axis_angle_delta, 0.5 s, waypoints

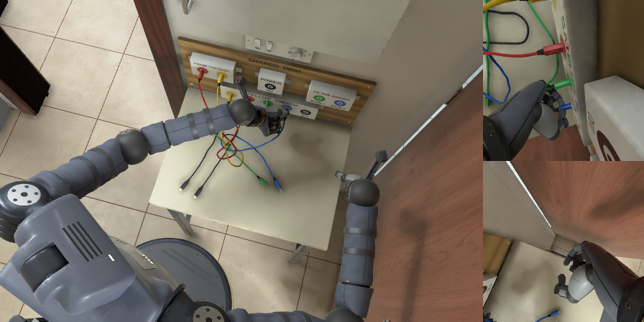R 609 -320 137, 22 66 -72, 26 -75 -61, 11, tips 18 29 106, 18 65 108, 6 44 74, -10 41 66, -22 40 59. L 710 -80 93, 70 -65 -30, 16 -27 95, 0, tips 15 -40 106, 18 -60 109, 7 -45 62, -11 -43 55, -22 -42 51. Base. Camera 149 -267 1368, 26 17 -95, 54 -84 0

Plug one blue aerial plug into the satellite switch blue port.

right position: 0.3 0.1 -0.3; rotation: -0.24 0.97 0.04 0.3; gripper: 1.1; thumb: 0.1 -0.1 0.0; index: 0.0 0.0 0.0; middle: 0.0 0.0 0.0; ring: 0.0 0.0 0.0; little: 0.0 0.0 0.0
left position: 1.7 0.6 0.0; rotation: 0.68 0.20 -0.71 0.9; thumb: 0.8 -2.8 -2.5; index: 0.8 3.3 -2.9; middle: 0.0 0.0 0.0; ring: 0.0 0.0 0.0; little: 0.0 0.0 0.0
base: 0.0 0.0 0.0
